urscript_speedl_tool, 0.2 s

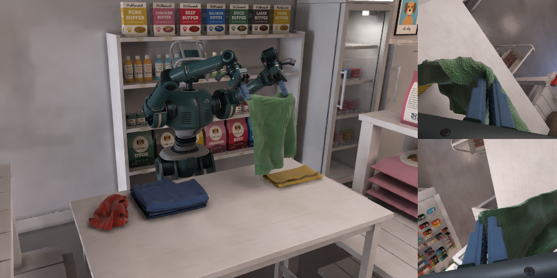R 168 350 1558, 37 73 -58, -33 68 65, 4. L 349 349 1650, 30 75 -58, -44 -43 -79, 6. Base. Camera 1723, 0 33 95, 100 -1 0

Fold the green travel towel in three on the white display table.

speedl(in_tool([0.000, 0.000, 0.000, 0.00, 0.00, 0.00]), a=5) # right
rq_move(241) # right
speedl(in_tool([0.000, 0.000, 0.000, 0.00, 0.00, 0.00]), a=5) # left
rq_move(239) # left
set_base([0.000, 0.000, 0.00])
